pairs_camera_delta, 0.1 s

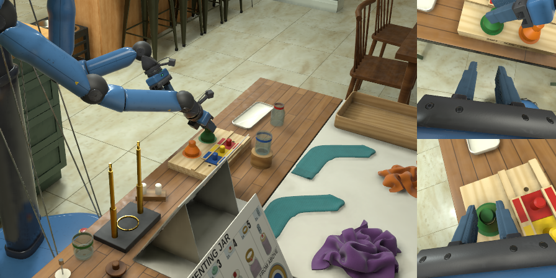R 0 -48 2057, 39 37 85, 78 36 -51, 33. L -142 -146 2088, 50 84 21, -45 45 -77, 33. Base. Camera 1133, 4 -85 -53

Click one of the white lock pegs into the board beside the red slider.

R: position x=-1 y=-2 z=-4 | L: position x=+0 y=+0 z=+0 | base forward=+0 left=+0 turn_left=+0.0
